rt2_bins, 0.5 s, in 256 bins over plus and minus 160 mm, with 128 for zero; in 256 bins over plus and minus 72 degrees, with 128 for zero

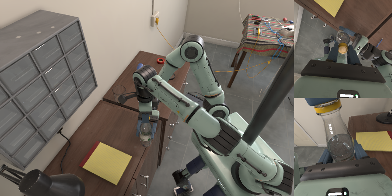R 295 -199 925, 52 78 -34, 83 -56 0, 60. L 286 -215 1043, 0 0 -100, -35 -94 0, 30. Camera 457 218 1668, -26 -63 -74, -93 38 0

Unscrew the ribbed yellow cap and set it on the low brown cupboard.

0 128 128 128 128 128 127 102 128 128 129 128 128 206 190
